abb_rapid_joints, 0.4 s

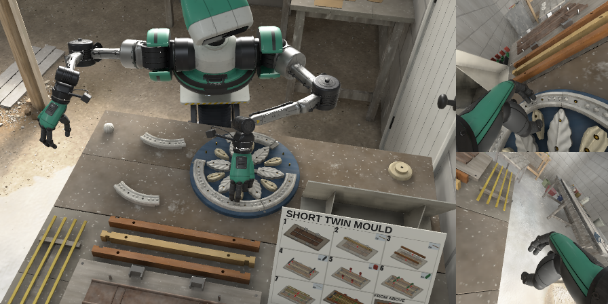R joints 128 110 -92 120 66 -88 45, 400 -535 123, -1 0 -100, 77 -64 -1, 46, tips 15 16 124, 24 77 125, 6 77 125, -9 40 66, -21 39 59. L joints 107 35 -89 101 60 -74 67, 597 45 61, 1 -4 -100, -100 7 -1, 45, tips 15 -17 124, 24 -77 126, 6 -77 125, -10 -40 63, -22 -40 57. Torso joints 163. Base. Camera 1579 -47 1309, -68 5 -73, 5 100 1
T_ROB_R: MoveAbsJ [127.9,110.4,-91.6,119.9,66.2,-87.6,44.5], vmax, fine, tool0;
T_ROB_R: g_MoveTo 46.5;
T_ROB_R: Set_thumb [15.1,15.9,124.2];
T_ROB_R: Set_index [23.9,77.4,125.4];
T_ROB_R: Set_middle [6.2,77.4,125.4];
T_ROB_R: Set_ring [-9.5,40.4,65.7];
T_ROB_R: Set_little [-21.3,39.1,59.4];
T_ROB_L: MoveAbsJ [107.0,34.7,-88.9,100.8,60.3,-73.8,67.0], vmax, fine, tool0;
T_ROB_L: g_MoveTo 44.7;
T_ROB_L: Set_thumb [14.9,-17.0,124.3];
T_ROB_L: Set_index [23.7,-76.7,125.9];
T_ROB_L: Set_middle [6.5,-76.7,125.5];
T_ROB_L: Set_ring [-10.4,-40.5,63.3];
T_ROB_L: Set_little [-21.8,-39.9,56.6];
Set_torso [162.9];
Set_base [0.0,0.0,0.0];

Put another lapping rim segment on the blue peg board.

T_ROB_R: MoveAbsJ [127.8,110.4,-91.8,119.8,66.1,-87.4,44.6], vmax, fine, tool0;
T_ROB_R: g_MoveTo 46.8;
T_ROB_R: Set_thumb [15.2,15.8,124.2];
T_ROB_R: Set_middle [6.2,77.5,125.3];
T_ROB_R: Set_ring [-9.5,40.4,65.8];
T_ROB_R: Set_little [-20.9,38.9,58.8];
T_ROB_L: MoveAbsJ [108.2,27.5,-89.2,110.6,58.6,-83.4,81.5], vmax, fine, tool0;
T_ROB_L: g_MoveTo 46.5;
T_ROB_L: Set_thumb [14.9,-16.0,124.3];
T_ROB_L: Set_index [24.0,-77.1,125.9];
T_ROB_L: Set_middle [6.5,-77.0,125.3];
T_ROB_L: Set_ring [-10.3,-40.5,66.5];
T_ROB_L: Set_little [-21.0,-39.7,59.0];
Set_torso [163.7];
